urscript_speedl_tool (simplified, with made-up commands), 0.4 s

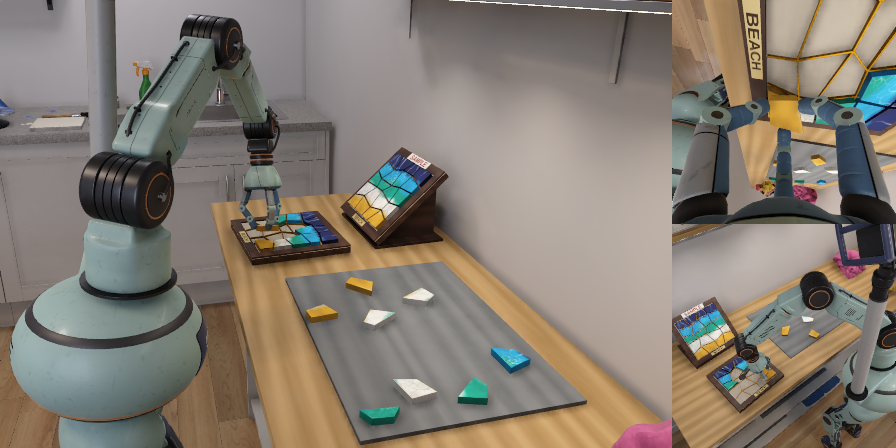R -175 576 1496, 5 96 -27, 100 -6 -5, 36, tips 0 -26 146, 23 13 147, -22 13 146. Base. Camera 654, 1 36 93, 100 -1 0

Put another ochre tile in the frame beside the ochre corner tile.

speedl(in_tool([0.045, -0.039, 0.004, 0.00, -0.03, 0.12]), a=5)
rq_move(217)
set_thumb([0.000, -0.004, 0.000])
set_index([0.003, 0.004, 0.001])
set_middle([-0.008, 0.005, 0.003])
set_base([0.000, 0.000, 0.000])
